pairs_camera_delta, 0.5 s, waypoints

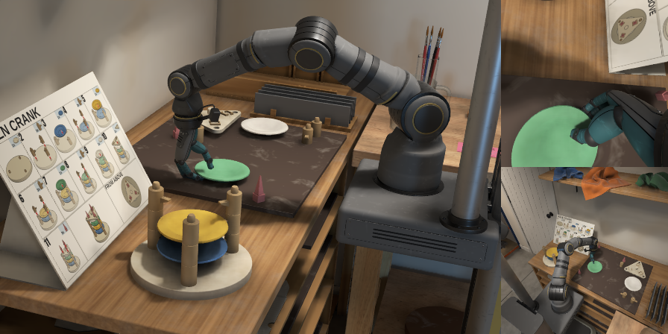R -106 8 1760, 54 60 59, -70 71 -8, 20, tips 13 23 105, 18 56 105, 3 55 105. Base. Camera 1589, 6 -92 -39

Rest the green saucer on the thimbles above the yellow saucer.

position x=+0 y=+0 z=+0 rotation rx=+0.0 ry=-0.1 rz=+0.1 grip=-11 thumb thumb_x=+0 thumb_y=+8 thumb_z=+0 index index_x=+0 index_y=-1 index_z=+0 middle middle_x=+0 middle_y=-8 middle_z=+0 | base forward=+1 left=-1 turn_left=+0.0
